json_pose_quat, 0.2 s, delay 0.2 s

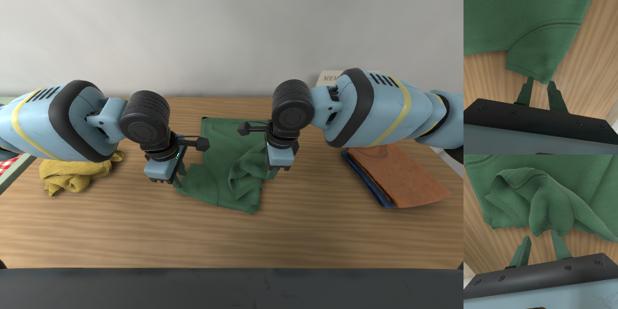R 458 -109 851, 1 -1 -100, 100 -4 1, 41. L 427 146 847, 0 0 -100, -99 14 0, 29. Base. Head 0 52. Camera 213 0 1227, 62 0 -79, 0 -100 0
{"right": {"position": [0.458, -0.109, 0.851], "rotation": [0.004, 0.719, 0.695, 0.000], "gripper": 0.041}, "left": {"position": [0.427, 0.146, 0.847], "rotation": [0.002, 0.657, -0.754, -0.001], "gripper": 0.029}, "base": [0.000, 0.000, 0.000], "head": [0.001, 0.906]}

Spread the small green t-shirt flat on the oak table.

{"right": {"position": [0.459, -0.109, 0.828], "rotation": [0.003, 0.709, 0.705, -0.001]}, "left": {"position": [0.426, 0.145, 0.829], "rotation": [0.002, 0.644, -0.765, -0.001]}, "head": [0.004, 0.906]}
